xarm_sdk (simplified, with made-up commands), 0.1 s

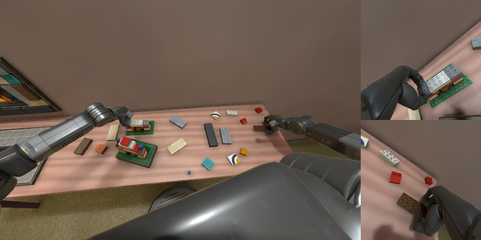R 268 -638 20, 1 0 -100, 91 -41 1, 16, tips 18 25 107, 18 67 108, 6 45 63, -10 43 57, -22 42 51. L 535 107 93, 0 0 -100, -95 32 0, 26, tips 15 -26 124, 23 -67 125, 7 -67 125, -10 -42 56, -22 -41 51. Base. Head -20 54. Camera 60 -27 663, 55 -20 -81, -34 -94 0
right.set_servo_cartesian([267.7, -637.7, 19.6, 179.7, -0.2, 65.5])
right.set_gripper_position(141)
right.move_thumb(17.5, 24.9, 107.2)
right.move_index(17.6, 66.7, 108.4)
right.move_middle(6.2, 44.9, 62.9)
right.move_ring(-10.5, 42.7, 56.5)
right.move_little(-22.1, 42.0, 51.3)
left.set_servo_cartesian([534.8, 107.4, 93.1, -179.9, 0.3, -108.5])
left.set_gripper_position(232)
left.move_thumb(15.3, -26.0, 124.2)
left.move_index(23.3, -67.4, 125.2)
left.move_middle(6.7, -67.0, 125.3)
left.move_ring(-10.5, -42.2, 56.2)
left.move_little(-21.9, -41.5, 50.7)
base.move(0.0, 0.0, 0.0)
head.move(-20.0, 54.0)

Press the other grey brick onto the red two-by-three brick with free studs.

right.set_servo_cartesian([267.8, -637.8, 19.7, 179.7, -0.2, 65.5])
right.set_gripper_position(5)
right.move_thumb(17.5, 34.5, 103.1)
right.move_index(19.1, 56.3, 103.5)
right.move_middle(6.2, 44.8, 63.2)
right.move_ring(-10.2, 42.5, 56.6)
right.move_little(-21.7, 41.7, 51.6)
left.set_servo_cartesian([534.9, 106.5, 88.5, -179.9, 0.3, -108.5])
left.set_gripper_position(100)
left.move_thumb(17.3, -47.7, 117.6)
left.move_index(21.9, -56.5, 122.3)
left.move_middle(5.8, -56.6, 121.5)
left.move_ring(-10.2, -42.1, 56.4)
left.move_little(-21.5, -41.5, 50.6)
base.move(0.0, -0.1, 0.0)
